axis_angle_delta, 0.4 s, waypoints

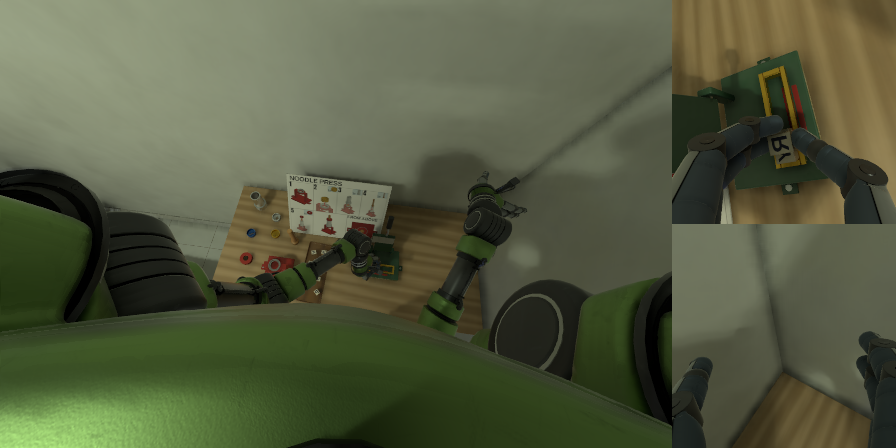R 511 -436 1188, 51 -72 -47, -82 -57 0, 126, tips 0 -75 146, 12 74 147, -12 74 147. L 302 -119 851, 15 -50 -85, -90 28 -33, 11, tips 0 15 145, 12 -9 144, -12 -18 147. Base. Head 9 68. Camera 89 7 1809, 37 6 -93, 15 -99 0

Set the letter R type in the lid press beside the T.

right position: 0.0 -0.1 0.0; rotation: -0.54 -0.79 0.29 0.1
left position: 0.8 -2.8 0.1; rotation: 0.55 0.74 0.38 3.9; gripper: 0.0; thumb: 0.0 -0.7 -0.2; index: 0.0 0.0 0.0; middle: 0.0 1.1 -0.3
base: 0.0 0.0 0.0
